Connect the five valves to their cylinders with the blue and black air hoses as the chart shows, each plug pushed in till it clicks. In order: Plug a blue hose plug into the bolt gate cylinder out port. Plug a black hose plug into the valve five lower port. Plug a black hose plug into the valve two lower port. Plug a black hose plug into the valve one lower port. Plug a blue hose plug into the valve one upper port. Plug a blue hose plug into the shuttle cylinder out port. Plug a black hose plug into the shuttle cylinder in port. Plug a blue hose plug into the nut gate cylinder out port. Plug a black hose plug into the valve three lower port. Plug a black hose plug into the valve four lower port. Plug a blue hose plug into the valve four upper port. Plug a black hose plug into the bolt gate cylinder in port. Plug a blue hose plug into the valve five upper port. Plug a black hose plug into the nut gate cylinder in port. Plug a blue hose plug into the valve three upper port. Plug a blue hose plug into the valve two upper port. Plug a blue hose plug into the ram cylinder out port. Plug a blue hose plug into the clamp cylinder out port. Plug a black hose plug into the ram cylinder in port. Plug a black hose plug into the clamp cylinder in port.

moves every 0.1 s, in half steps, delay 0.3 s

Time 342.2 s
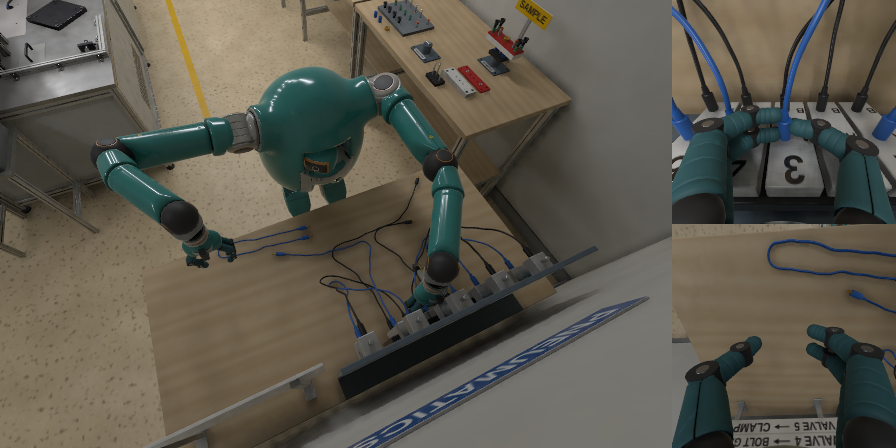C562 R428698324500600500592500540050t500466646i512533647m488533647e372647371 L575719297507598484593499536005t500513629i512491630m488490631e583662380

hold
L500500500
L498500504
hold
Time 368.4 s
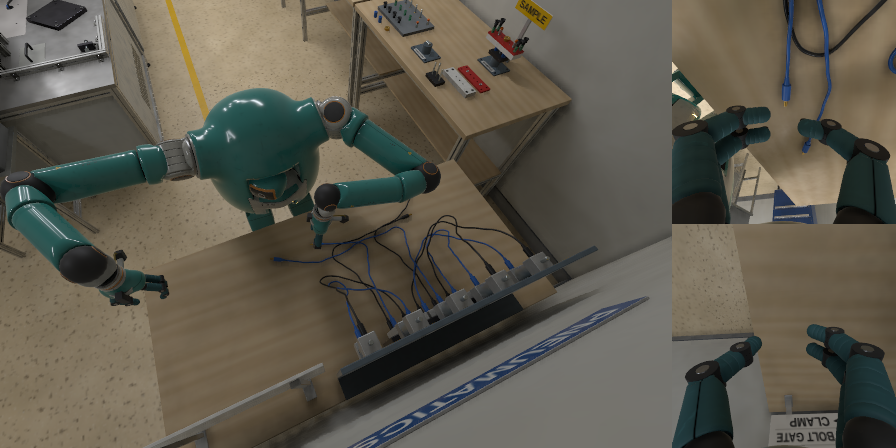C562 R388698298500600500592500540050t500466646i512533647m488533647e332648346 L495722355483599500504501400026t500522629i512479631m488479630e575675381

hold
L496516496
L494532496
L494542498
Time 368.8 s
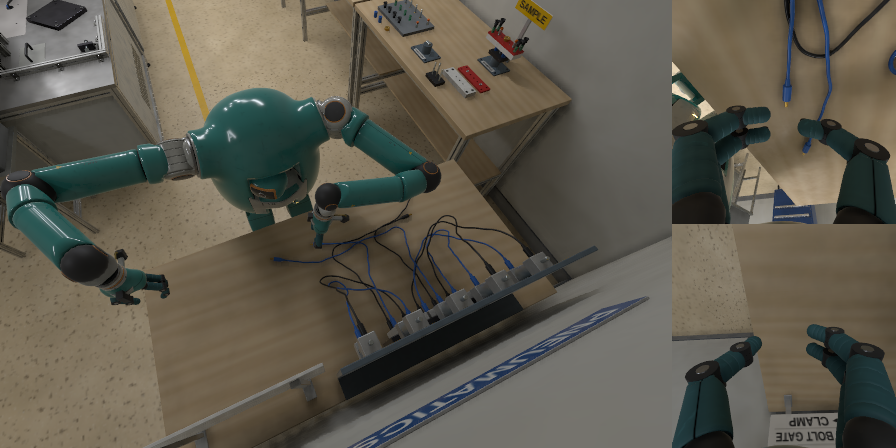C562 R389698298500600500592500540050t500466646i512533647m488533647e332648346 L495722356483599500504501400026t500522629i512479631m488479630e575675381

L498540498
L500536500
L500528500
L500516502
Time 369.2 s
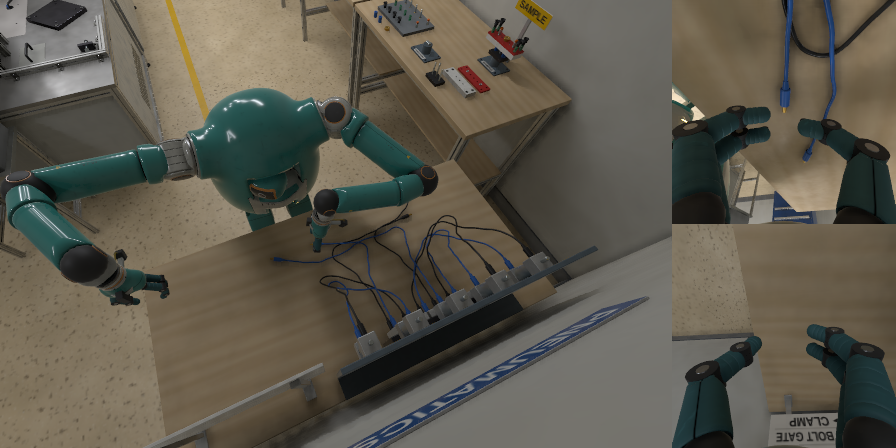C562 R388698298500600500592500540050t500466646i512533647m488533647e332648346 L494729355483599500504501400026t500522629i512479631m488479630e574679380

L500506500
hold
hold
hold
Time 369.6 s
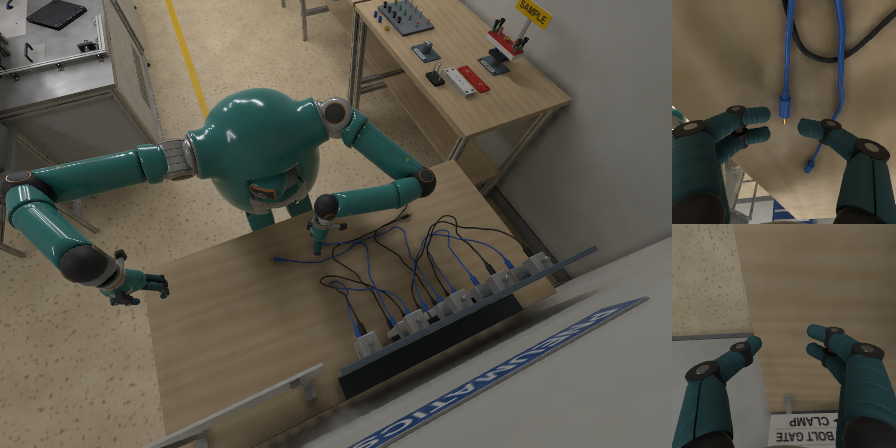C562 R388698298500600500592500540050t500466646i512533647m488533647e332648346 L494734355483599500504501400026t500522629i512479631m488479630e574683381

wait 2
L502500500
L506504500
L508506501
L510506501
L510506501
L510508501500498500500
